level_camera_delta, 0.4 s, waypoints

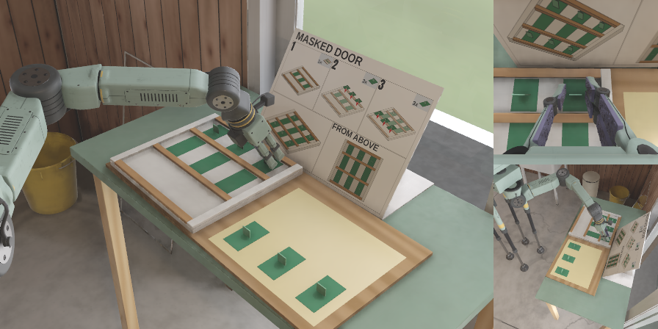R 42 801 1175, 39 87 32, 65 -1 -76, 33. Camera 854, 0 58 82, 100 1 0

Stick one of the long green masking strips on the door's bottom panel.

R486451448500500500500
